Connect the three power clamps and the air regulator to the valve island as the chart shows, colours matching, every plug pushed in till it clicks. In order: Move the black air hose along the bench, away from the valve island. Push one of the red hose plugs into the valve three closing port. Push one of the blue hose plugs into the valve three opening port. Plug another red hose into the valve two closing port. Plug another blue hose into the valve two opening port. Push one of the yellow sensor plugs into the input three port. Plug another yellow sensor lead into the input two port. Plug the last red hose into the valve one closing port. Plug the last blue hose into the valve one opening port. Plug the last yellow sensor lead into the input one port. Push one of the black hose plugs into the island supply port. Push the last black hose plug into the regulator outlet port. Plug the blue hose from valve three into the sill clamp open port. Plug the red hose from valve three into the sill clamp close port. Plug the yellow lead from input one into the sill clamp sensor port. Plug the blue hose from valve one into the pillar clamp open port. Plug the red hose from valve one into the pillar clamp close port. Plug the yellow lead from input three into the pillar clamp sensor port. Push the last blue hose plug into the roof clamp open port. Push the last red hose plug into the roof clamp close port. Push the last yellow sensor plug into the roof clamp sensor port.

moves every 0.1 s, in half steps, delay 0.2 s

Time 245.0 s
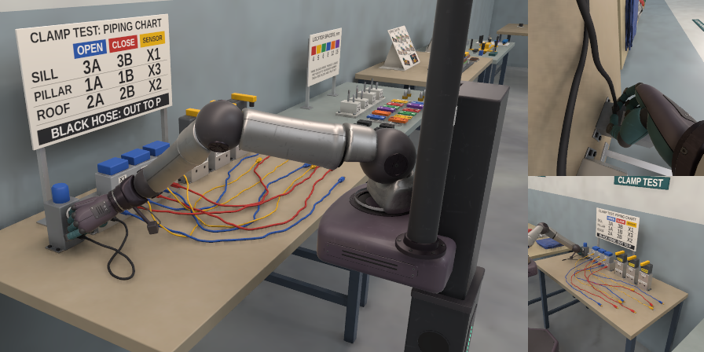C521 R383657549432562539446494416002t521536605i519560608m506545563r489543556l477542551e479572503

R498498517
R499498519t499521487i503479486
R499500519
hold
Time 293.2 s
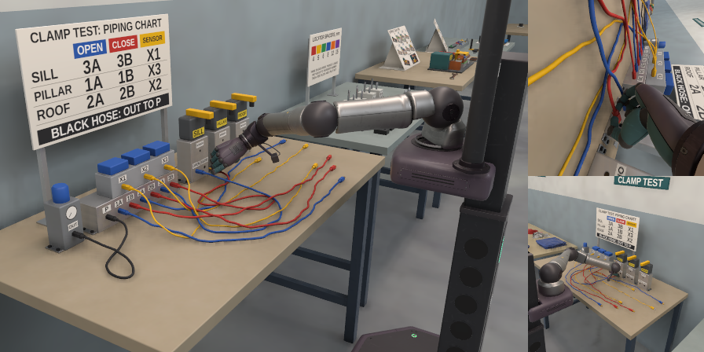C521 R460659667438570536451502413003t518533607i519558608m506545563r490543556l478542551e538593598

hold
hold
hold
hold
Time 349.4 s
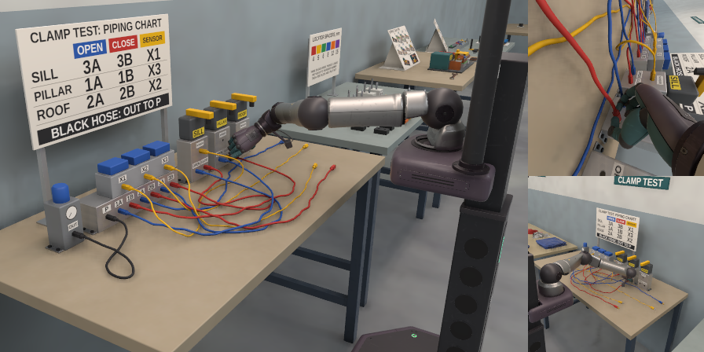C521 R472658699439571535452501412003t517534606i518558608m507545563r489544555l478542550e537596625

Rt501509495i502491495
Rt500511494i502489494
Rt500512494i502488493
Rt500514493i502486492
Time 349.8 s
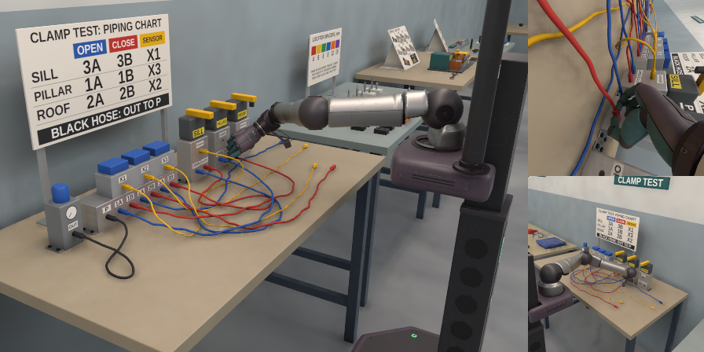C521 R472658699439571535452502412003t518534606i519558607m507545563r489544555l478542550e537596626

Rt501515492i502485491
Rt501516491
hold
hold
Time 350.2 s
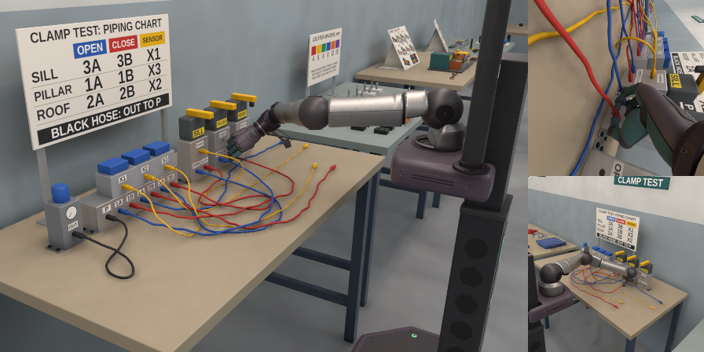C521 R472658699439571535452501412003t518534606i521558607m507545563r489544555l478542550e537596626

hold
R498498505t502518489i504483489l500500501
R495496507498500501500t502521486i504480486
R491496509496500505500t502522486
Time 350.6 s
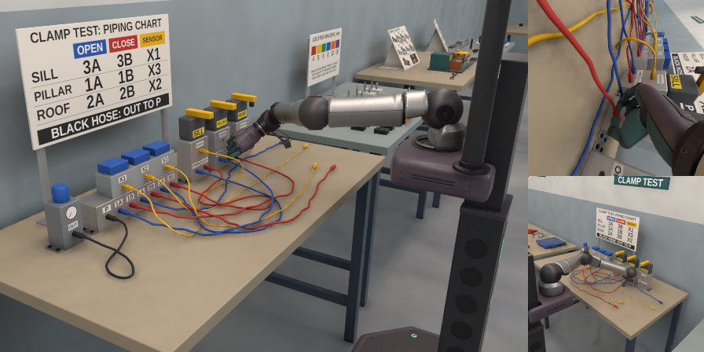C521 R472658699439571535452502412003t518534606i519558608m507545563r489544555l478542550e537596626

R489496513492500507500
R491496512491500509500l501500500
R489494513490502510500
R489494513489502513500
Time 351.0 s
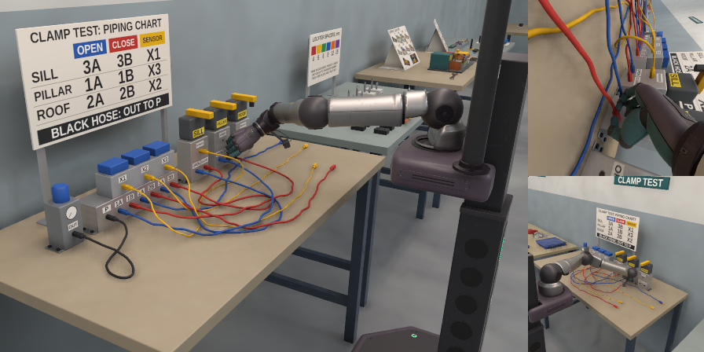C521 R471658699438571533452499412003t518534606i519558607m507545563r489544555l477542551e538596628

R489494513487502514500
R491496512489500513500
R493498513488502511500
R491500512490502510500
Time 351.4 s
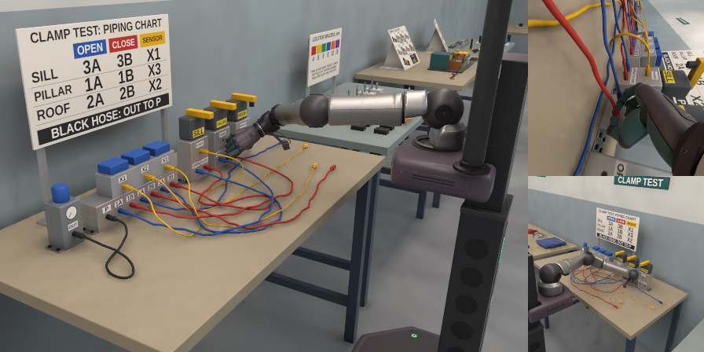C521 R470658700434569529452491413003t520534606i519558608m507545563r489544555l478542551e538596631

R494502510490502510500
R497500511
R498498513
R499500514
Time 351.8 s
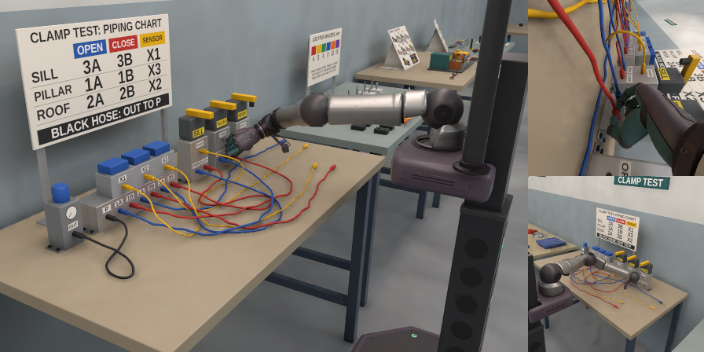C521 R469658701430567525453483414003t520534606i519559608m507545563r489544555l478542551e539596635

R500500516
hold
hold
hold
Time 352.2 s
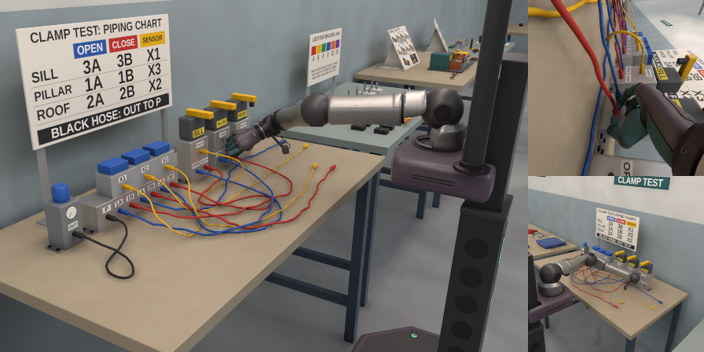C521 R469658701429566524453481414002t519535606i519559608m507545563r489544555l478542551e539597636

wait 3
R499500514
hold
hold
R500500512t500511494i501488494
R499500507500500500500t500499500i500499500
R500498504t500497500i500502500
R502498499t500495501i501503500
Rt500495501i500504500
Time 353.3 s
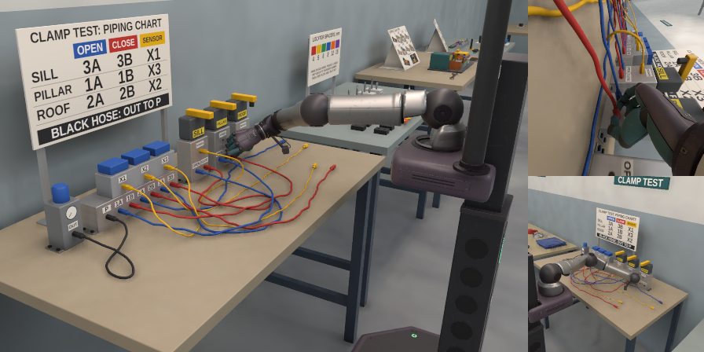C521 R469658701429566524453481414002t519535605i518560608m507545563r489544555l478542551e539597636

R503496498t500497500
R504490500
R507482501
R513466499e496488497
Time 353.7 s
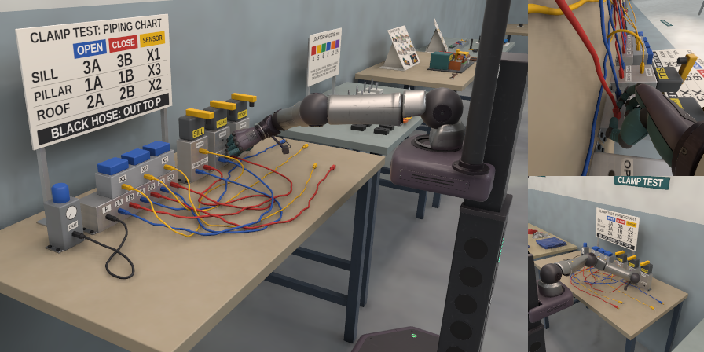C521 R469658701429566524453481414010t519530606i519564608m507545563r489544555l478542551e539597636

R519454501t499499501m500499505r500499502l500499501e496480493
R521446500i499500500m500498507r501497504l501498505e495480491
R519448501t498499501m500498507r500499505l500498504
R516458500m499500506r500499503l501499506
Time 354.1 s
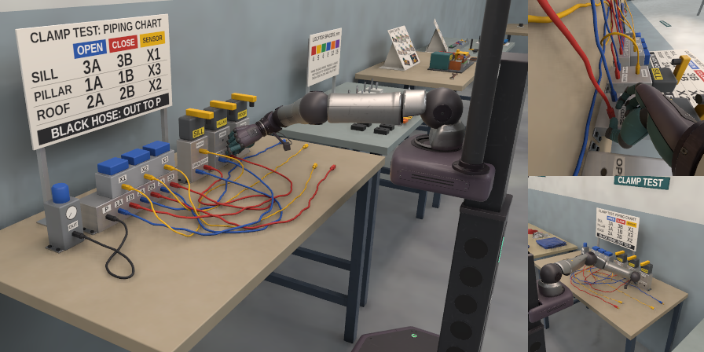C521 R470654701429566523454481414010t519530606i519565608m507545564r489543556l478542551e539594634

R513470502r500498504
R507482501m500501503r500498504l501499504
Rl500500502
R503496501m500500501r500500502l500500501
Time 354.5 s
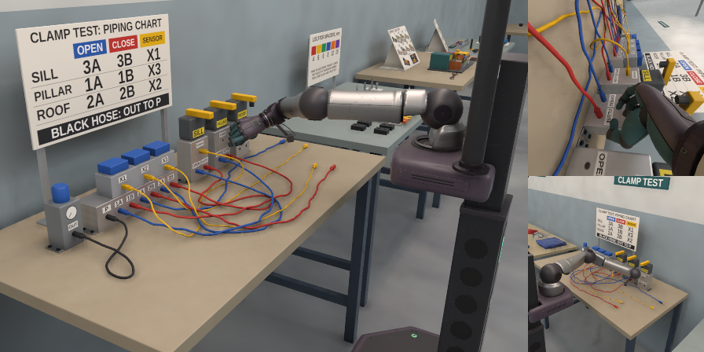C521 R473647701429566524453481414010t518529606i518565608m506543573r490541561l478540557e538591633

Rr500500502
Rr500501502
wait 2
R511496496t500499500i500501500
R522494490
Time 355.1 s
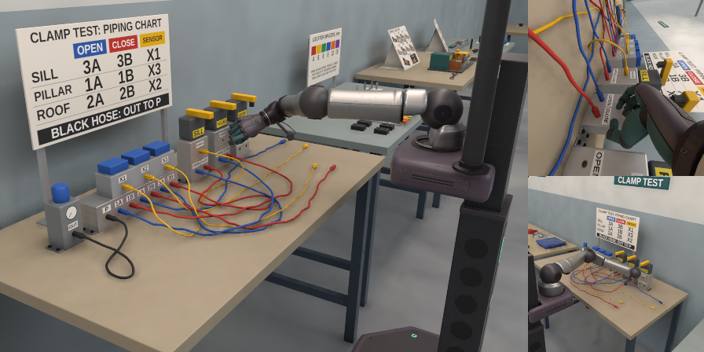C521 R473646701429566524453481414010t517529607i518565608m506544574r490540566l478539559e538590633

R543490478t500499500
R562486472500504500500
R580484471499514498500
R588484474500528496500
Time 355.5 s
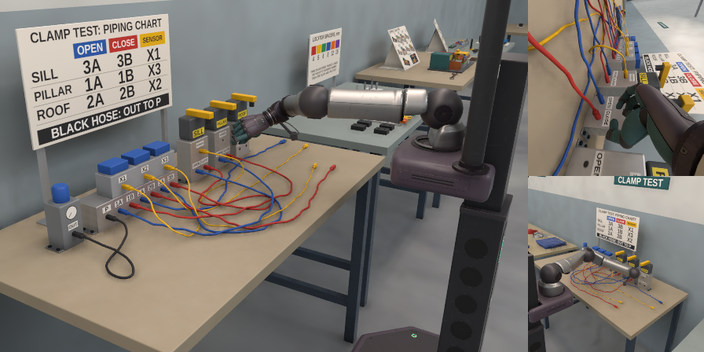C521 R476645700429566524453481414012t517528606i518566608m506544574r490540566l478539559e538589631

R584490483502538495500e495476421
R573494491502544492500e497480421
R564498499502548492500e500488427
R559500504502548492500
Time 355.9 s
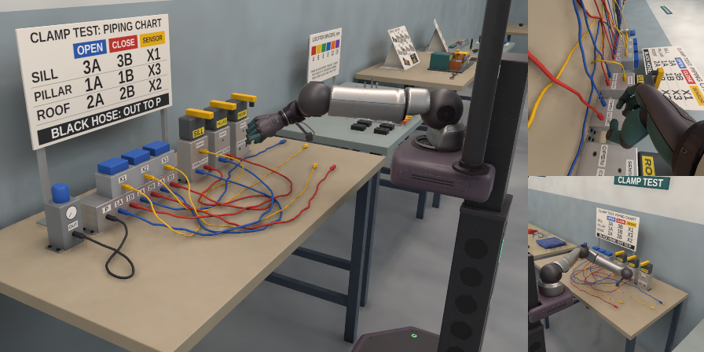C521 R490643696434567534440482422012t517528607i518566608m506544574r490540566l478539559e537585620

R559500504503550494500
R559500504503550494500
R559498504503550494500
R559498504503548494500
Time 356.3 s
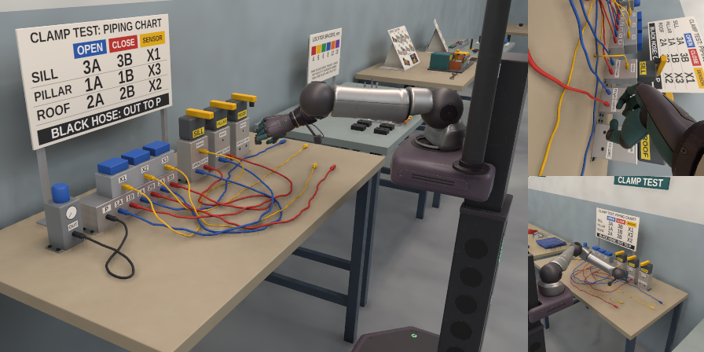C521 R500643697449569551421486441012t517528607i518566608m506544574r490540566l478539559e537583608

R559498504503548494500e515486432
R559498504502548492500e517490431
R559500504502550492500
R558498505503550494500
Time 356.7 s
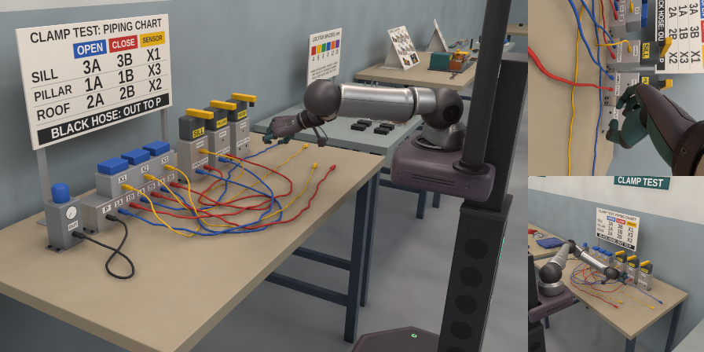C521 R510643698468570564407490464012t517528607i518566608m506544574r490540566l478539559e539579597

R558498505503550494500
R558498505503548494500
R559498504503548494500
R559500504502548492500e522482453
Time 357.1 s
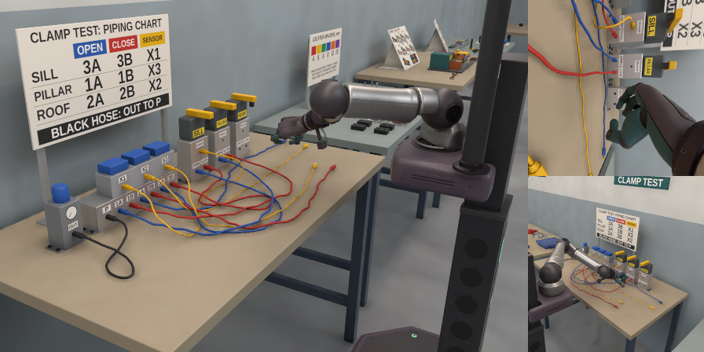C521 R520643699489570571401494491012t517528607i518566608m506544574r490540566l478539559e542577587

R561504503502550492500e521484461
R565510505502548492500e516490468
R571530504503540494500e508516477
R574548505504530495500
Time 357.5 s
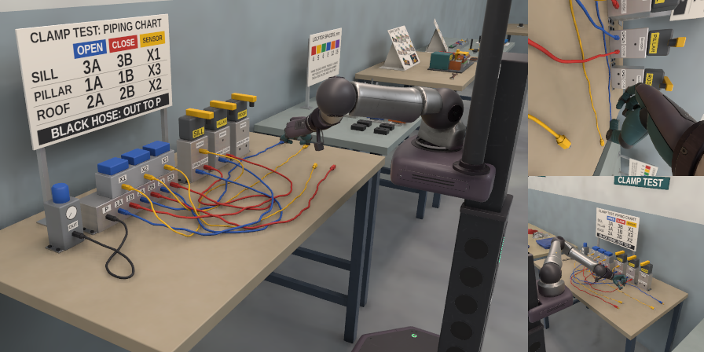C521 R531643700512569571402498519012t517528607i518566608m506544574r490540566l478539559e545574580

R569558505
R558554505
R540542503
R526530502
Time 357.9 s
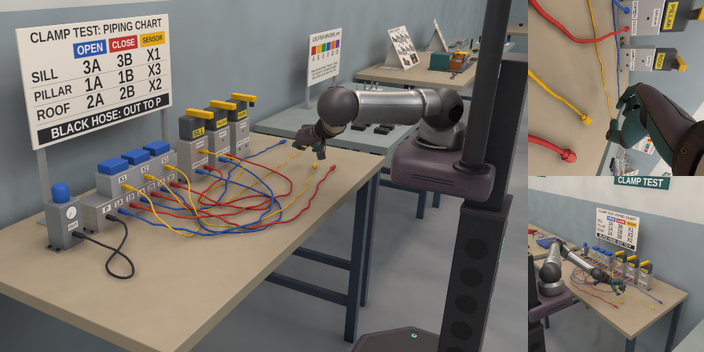C521 R541650700525567570406499534012t517528607i518566608m506544574r490540566l478539559e546579577

R516516500
hold
hold
hold
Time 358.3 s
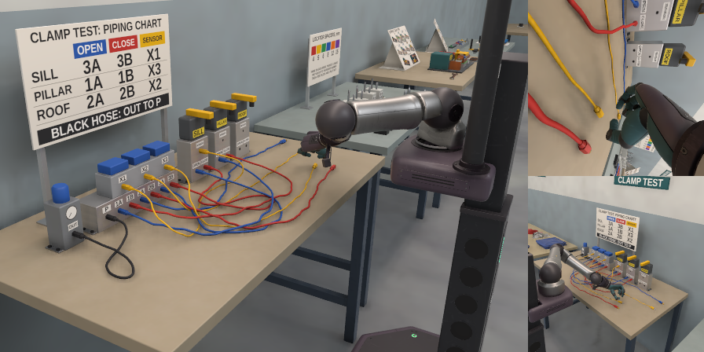C521 R546656700525567570406499535012t517528607i518566608m506544574r490540566l478539559e545588576

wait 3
R503506501
R503512501500496500500
R501526502499492498500
R501536502499488498500
R501544502500488500500e502562503
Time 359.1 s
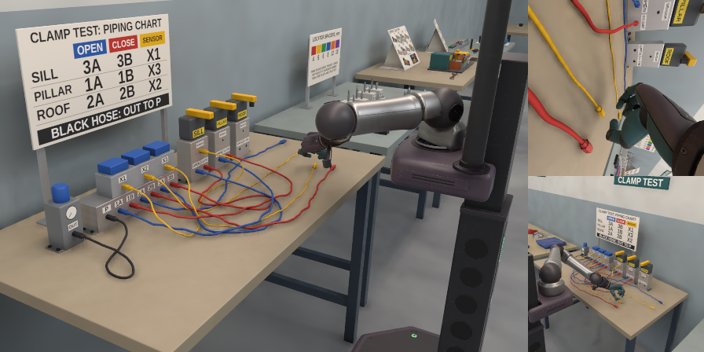C521 R546657700525567570406500534012t517528607i518566608m506544574r490540566l478539559e545589576

R503542501e505560502
R503534501e506548499
R501524502498498501500e503528501
R503514501e501514502
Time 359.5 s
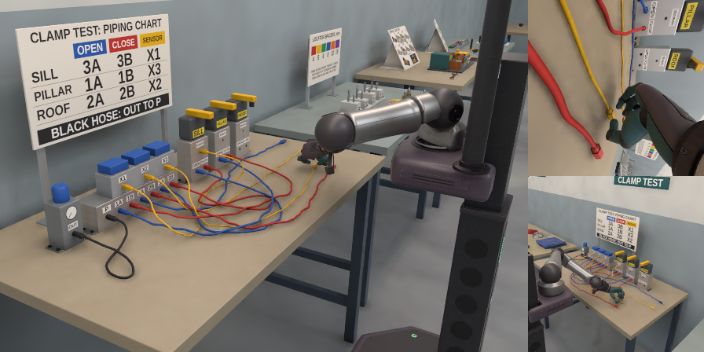C521 R546662700522567571404500529012t517528607i518566608m506544574r490540566l478539559e545597577

hold
hold
Rt501505500i501495500
hold
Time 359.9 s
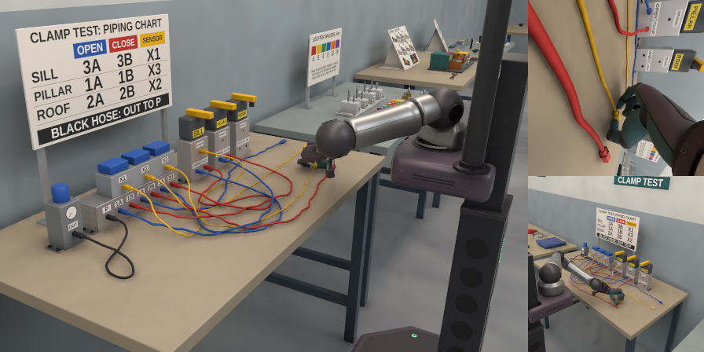C521 R546665701521567571404500528012t517528606i517566608m506544574r490540566l478539559e546601577

hold
Ri501495500
hold
Rt500501500i500495500
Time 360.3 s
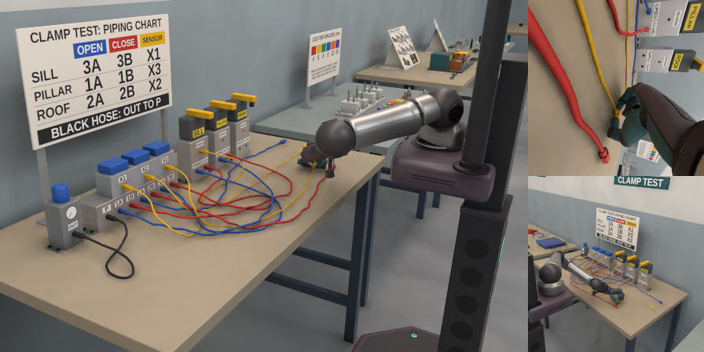C521 R546665701520567571404500528006t517532606i518564608m506543574r490540566l478539559e546600577

Rt500502500
Rt500499500i500499500
Rt501505497i501493496m500500499r500500498l501500499
Rt502512493i503486492m500500497r500500497l501500497
Rt503518490i504482489r500500497
Rt503517491i504483491m500500497r500500497l501500497
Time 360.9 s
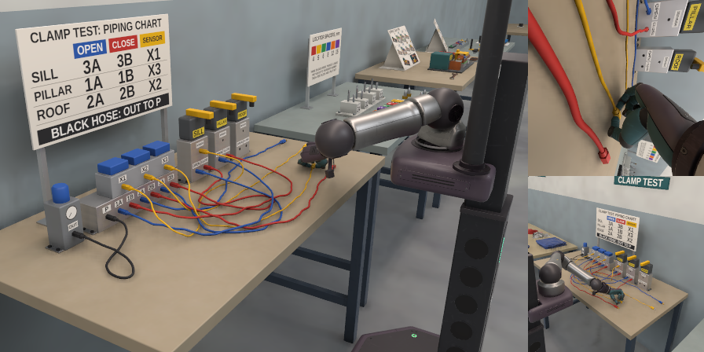C521 R546665701520567571404500528004t517533606i518562607m506543574r490540566l479539559e546600577

Ri503483491m500500497r500500497
Rt503517491m500500497r500500497l500500498
Rm500500497r500500497l500500498
Rt502518490i503482490m500500497l500500498
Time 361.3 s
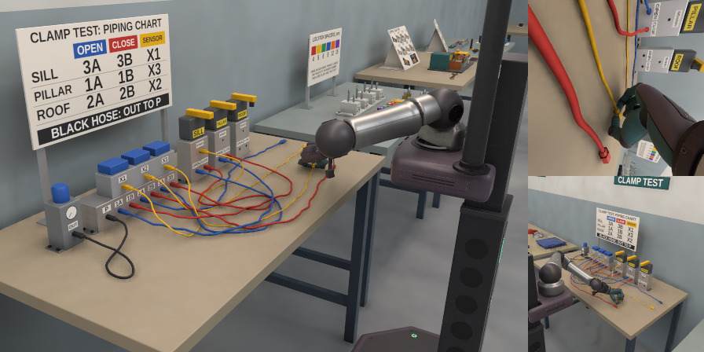C521 R546665700520567571404500528002t517535605i518560607m506543569r490540562l479539555e546600577

Rm500500497r500501497l500501498
R504502500
R505492502502500499500t503517490i503483491m500501498l500501498
R502474503t503516490m500501498r500501498
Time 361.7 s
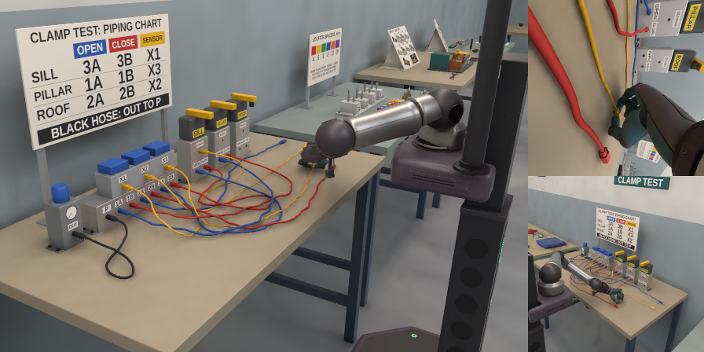C521 R546665700520567571404500528002t517535606i518560607m506543565r490541558l479540553e546600577

R499448503504498500500l500501499
R484430504506490503500t502512493i502488493m500501498l500501499
R463428507511478508500t501508496i501492496r499501499
R445436512512468514500t500506496i500493496e498520505
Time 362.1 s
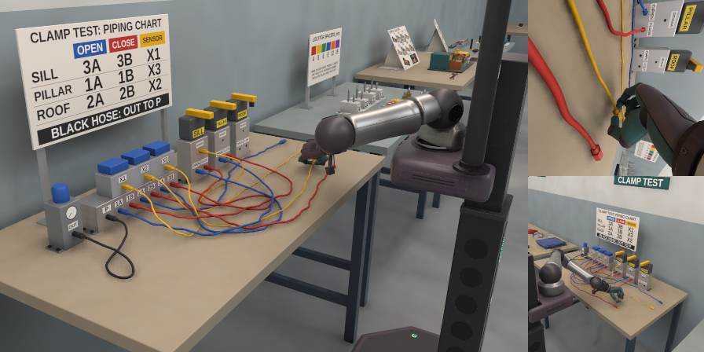C521 R546662701520567572404500528002t518535606i519559608m506544563r490542556l478541551e546598577

R431448516512462518500r500502499e495540516
R425456517512458518500t500508496r500501500e492548532
R423460518513456520500t501510495i501491495e489548538
R423460518513456520500t501511494i501490495m500500501e488546548
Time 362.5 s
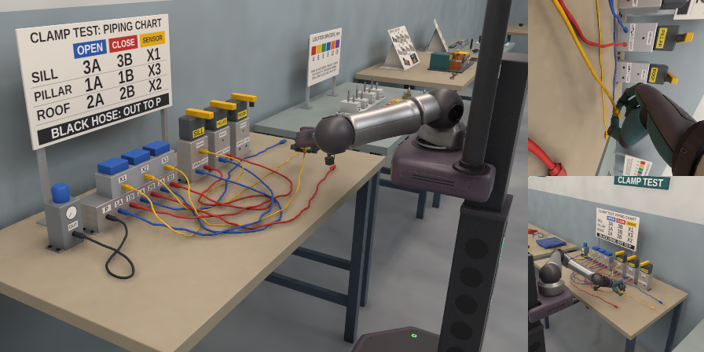C521 R536650703503562578401491510003t518534606i519559608m506545562r490543555l478542551e545598578

R425460517513456520500t501513493i502488494e488544557
R423460518513456520500t502515492i503487493
R423462518513456520500t502516491i503485491
R424464515512454521500
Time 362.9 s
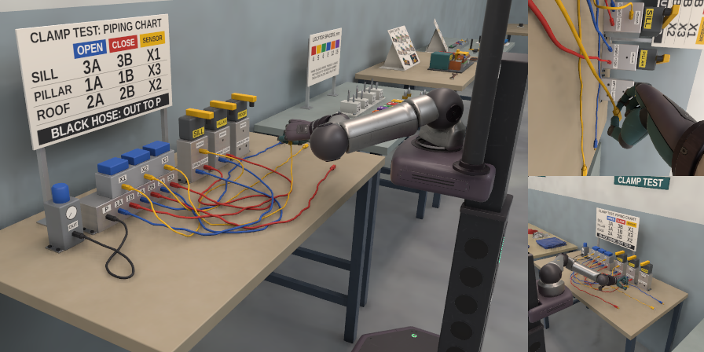C521 R521644705477555580403481485003t518534606i518559608m506545563r490543556l478542551e543605585

R424466508509454520500t502516491i499484490
R429472496503454517500e490516568
R433480482496454514500
R440488470490452510500
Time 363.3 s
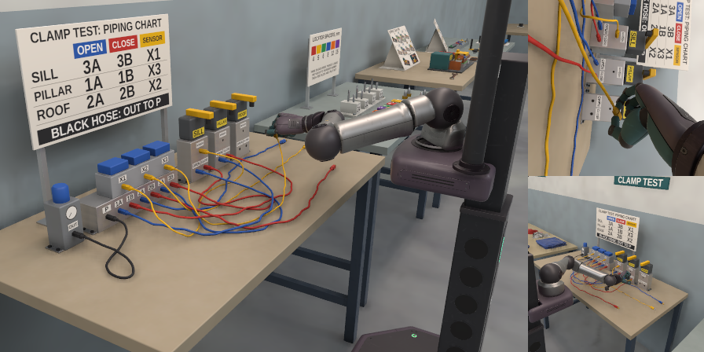C521 R507638707452547574413473460002t517535606i519559608m506545563r490543556l478542551e541609596

R444494460484452509500t503515491i503485491
R446496457482452505500t502513493i502488493m500500499
R446498457482454505500t502515491i503486492
R444498458481454504500t501517490i503485491e497498548
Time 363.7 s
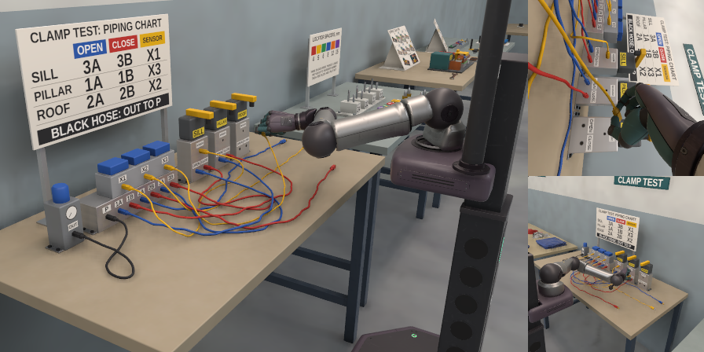C521 R496636701432547556428466440003t518535606i518559608m506545563r490543556l478542551e540610605

R441502460480454502500t501516491
R440510467479458496500t501511494i502490494
R440520479479462491500t501508496i500492496
R444524490482470487500
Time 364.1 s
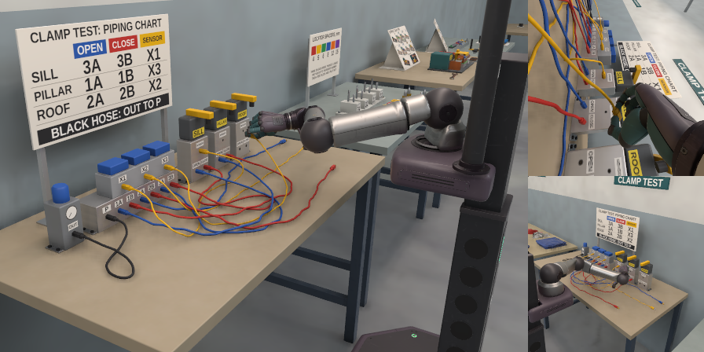C521 R487636694421550535443459429002t518535606i520559608m506545562r490543556l478542551e539609612

R452524497485476485500t501510495i501491495
R463520500488482486500t501512493i502489494
R476516502491488489500t502513492i503488493m500500501
R488508502t501512493i502489494
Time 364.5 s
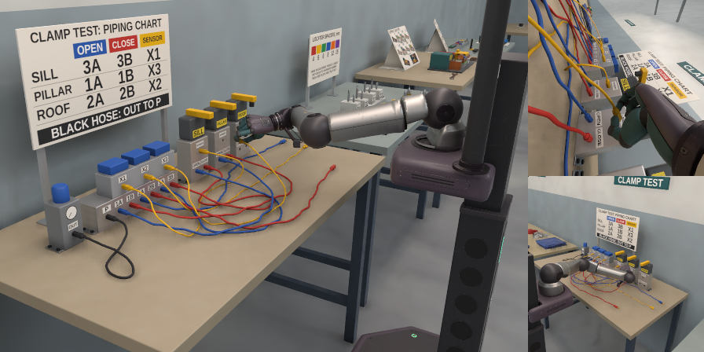C521 R476641691420559512455454424003t518535607i518559608m506545562r490543556l478542551e539608622

Rt501508496i501492496
R500500500i499492496
hold
hold
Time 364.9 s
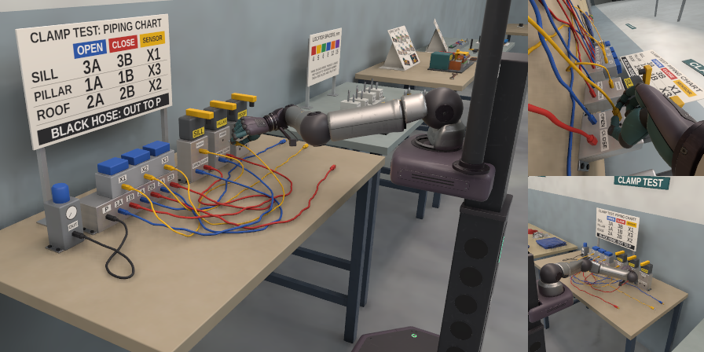C521 R474643691422562507456453423003t518535606i519559608m506545563r490543556l478542551e539608626

hold
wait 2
R499498503500498500500
R496498505501498502500
R489498509502496503500
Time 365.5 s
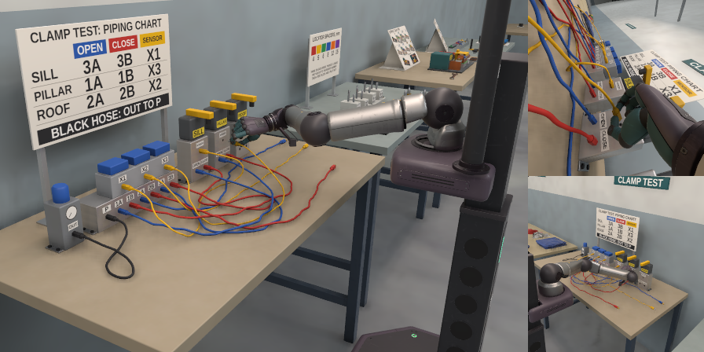C521 R474643691422562507456453423003t518534607i518559608m506545563r490543556l478542551e539608626

R485498511500496504500
R484498511
R485498511
R486498508
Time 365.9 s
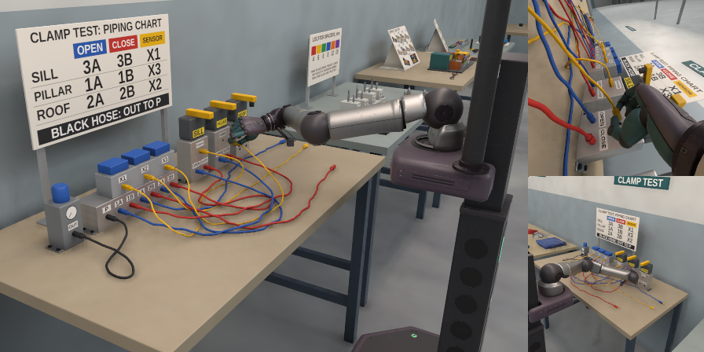C521 R472643692421561506458453422003t518534607i518559608m506545563r490543556l478542551e540608628

R489498509
R490498508
R494498506
R496496505
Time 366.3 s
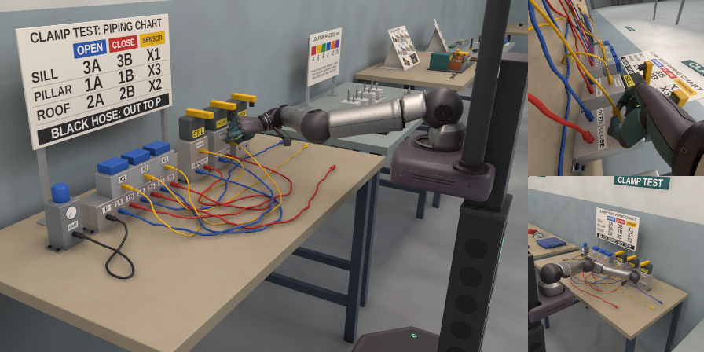C521 R469643693420560505459453422003t518534607i518559608m506545563r490543556l478542551e540608631

hold
R498494505t500510494i502491495
R498494505t500512493i502489494
Rt500513492i502488493
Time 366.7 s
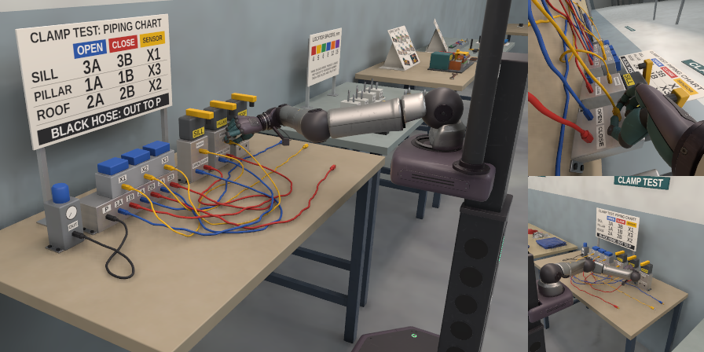C521 R468643694420560505459453422003t519534606i518559608m506545563r490543556l478542551e540608632

R500496504t501515492i503486492
Rt500517491i503485491
Rt500517490i503484490
hold
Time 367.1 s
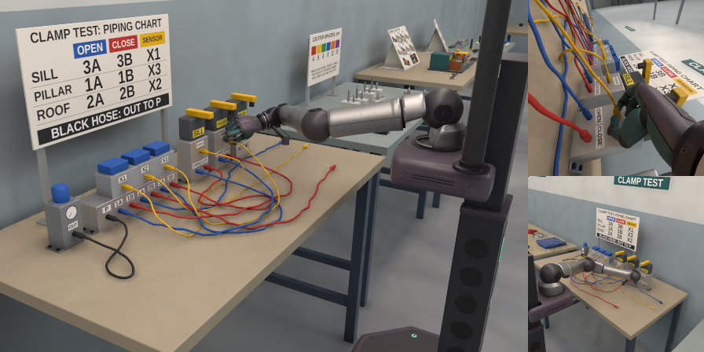C521 R468642694420560505459453422003t519535606i518559608m506545563r490543556l478542551e540607632

Ri502484490
hold
hold
hold
